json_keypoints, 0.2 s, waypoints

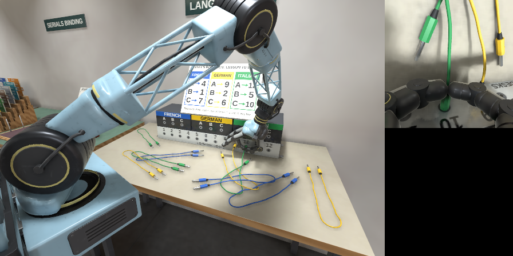R 806 -44 41, -2 36 -93, -39 86 34, 0, tips 0 -14 159, 30 103 173, 0 8 161, -30 103 173. Base. Camera 6 -466 501, 66 66 -36, 70 -72 -2
{"arm": {"points": [808.4, -86.5, 153.4, 810.2, -52.2, 37.9, 802.5, -35.1, 44.6], "thumb": [0.0, -13.6, 159.2], "index": [30.3, 103.0, 172.6], "middle": [0.0, 8.3, 160.8], "ring": [-30.3, 103.0, 172.6]}, "base": [0.0, 0.0, 0.000]}

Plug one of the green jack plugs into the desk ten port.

{"arm": {"points": [807.8, -85.5, 155.2, 810.5, -51.1, 39.8, 802.6, -34.0, 46.5], "thumb": [0.0, 0.4, 150.3], "index": [30.3, 101.1, 172.9], "middle": [0.0, -12.7, 146.8], "ring": [-30.3, 101.1, 172.9]}, "base": [0.2, 0.0, 0.000]}
